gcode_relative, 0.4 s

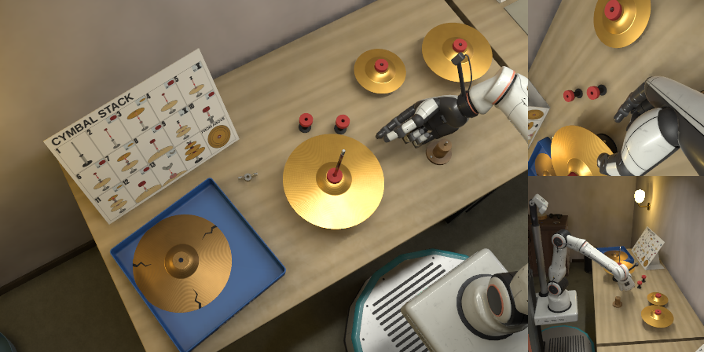R 553 10 129, 10 96 -25, 41 -27 -87, 42, tips 21 23 177, 21 109 178, 9 62 105, -14 57 94, -30 55 85. Camera 253 585 1335, 29 -20 -94, -55 -83 0

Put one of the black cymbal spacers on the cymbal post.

G91 G1 X26.7 Y-3.7 Z-5.7 A-5.4 B-10.1 C11.9 S30.7
M100 (thumb) 0.0 4.7 -0.5
M100 (index) 0.1 -3.7 0.1
